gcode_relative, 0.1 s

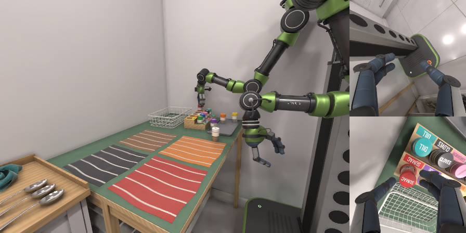R 623 -315 899, 1 0 -100, -56 83 0, 49, tips 0 -34 145, 12 32 146, -12 32 147. L 148 239 808, -60 -22 -77, 51 64 -58, 53, tips 0 35 146, 12 -34 146, -12 -34 146. Base. Camera 217 912 1127, 45 -86 -25, -89 -45 -4

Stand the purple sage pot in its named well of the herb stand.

T1 G91 G1 X-8.2 Y12.5 Z4.1 A0.0 B0.0 C0.5 S50.3
T2 G91 G1 X0.0 Y0.0 Z0.0 A0.0 B0.0 C0.0 S52.8
